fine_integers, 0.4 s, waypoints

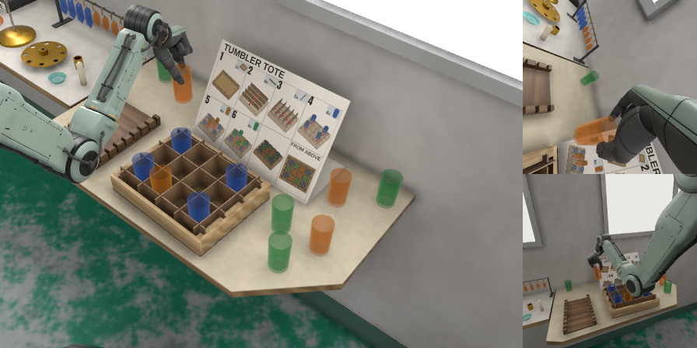R 705 153 233, 24 -25 -94, 75 66 2, 31, tips 19 21 149, 19 90 150, 8 54 76, -13 52 68. Base. Camera -168 -810 1160, 55 43 -72, 64 -77 3
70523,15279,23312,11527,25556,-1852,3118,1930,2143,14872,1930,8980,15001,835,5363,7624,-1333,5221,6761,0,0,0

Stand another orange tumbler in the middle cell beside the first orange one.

59269,6153,23162,11253,25744,-1978,1584,1981,3416,14646,2070,7774,14834,834,5311,7699,-1331,5229,6763,-2,1,-5
